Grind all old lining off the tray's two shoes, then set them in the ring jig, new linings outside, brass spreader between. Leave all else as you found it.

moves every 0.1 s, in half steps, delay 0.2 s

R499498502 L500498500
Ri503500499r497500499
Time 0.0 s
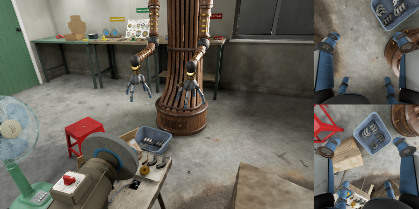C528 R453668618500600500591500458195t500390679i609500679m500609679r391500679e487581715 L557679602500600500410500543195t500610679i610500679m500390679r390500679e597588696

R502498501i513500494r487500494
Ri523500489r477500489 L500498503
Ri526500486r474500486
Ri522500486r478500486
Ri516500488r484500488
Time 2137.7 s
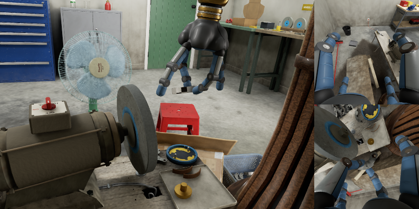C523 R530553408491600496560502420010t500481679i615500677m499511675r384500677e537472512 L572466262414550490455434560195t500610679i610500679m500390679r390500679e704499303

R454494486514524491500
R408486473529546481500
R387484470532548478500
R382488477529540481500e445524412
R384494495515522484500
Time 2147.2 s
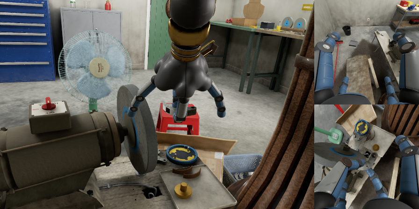C523 R518565393503591541504541409010t500481679i615500677m498511675r384500677e526494466 L572466262414550490455434560195t500610679i610500679m500390679r390500679e704499303

R476534532502500498500
R480526523
R485518514
R493510506
hold
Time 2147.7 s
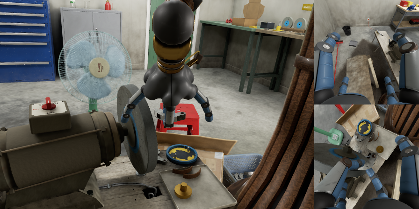C523 R512574401505591542505542409010t500481679i615500677m498511675r384500677e527492471 L572466262414550490455434560195t500610679i610500679m500390679r390500679e704499303

hold
hold
R500502498
R497502497503500497500
R492500493505500493500
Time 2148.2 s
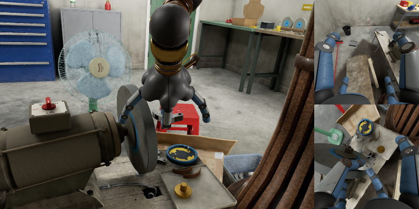C523 R511574402505591542505542409010t500481679i615500677m498511675r384500677e527492471 L572466262414550490455434560195t500610679i610500679m500390679r390500679e704499303

R490500492504500491500
R490502494
R492502493
R492500493
R495500495
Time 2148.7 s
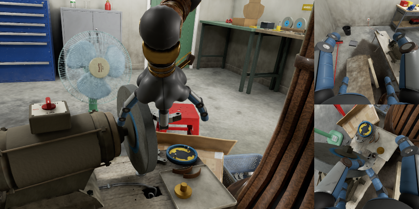C523 R510575401510589544507544410010t500481679i615500677m498511675r384500677e525492468 L572466262414550490455434560195t500610679i610500679m500390679r390500679e704499303

hold
Rm504488493
hold
R497502497
hold
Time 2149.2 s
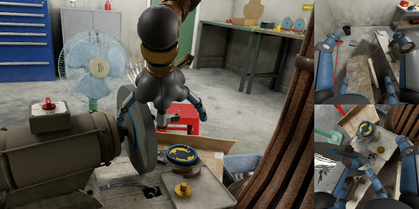C523 R509574401509589544506544410010t500481679i615500677m496510674r384500677e525492468 L572466263414550490455434560195t500610679i610500679m500390679r390500679e704499303

hold
hold
R499502496500498502500t500519488m506488493
R501502496498498502500
hold
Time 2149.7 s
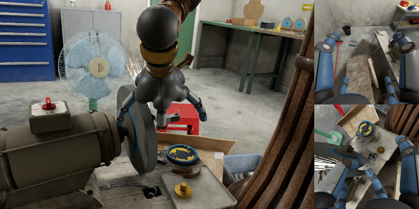C523 R509574401509589544506544410010t500481679i615500677m496511674r384500677e525492468 L572466263414550490455434560195t500610679i610500679m500390679r390500679e704499303

hold
hold
hold
R497502497
hold
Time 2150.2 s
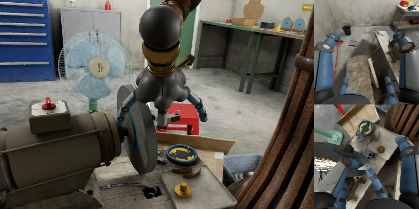C523 R509575401508590544506543410010t500481679i615500677m497511675r384500677e525492468 L572466262414550490455434560195t500610679i610500679m500390679r390500679e704499303

hold
hold
R497502495
hold
hold
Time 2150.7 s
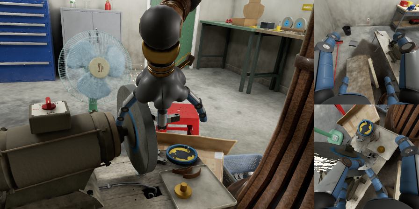C523 R509575401508590544506543410010t500481679i615500677m497511675r384500677e525492468 L572466263414550490455434560195t500610679i610500679m500390679r390500679e704499303

hold
hold
hold
hold
Rt499520488m506488493
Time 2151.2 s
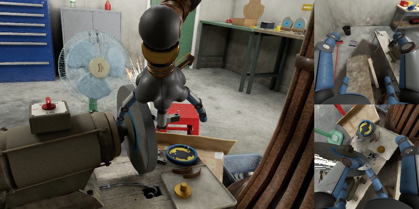C523 R509575401508590544506543410010t500481679i615500677m497511675r384500677e525492468 L572466263414550490455434560195t500610679i610500679m500390679r390500679e704499303

hold
hold
R499502496498498502500
hold
hold
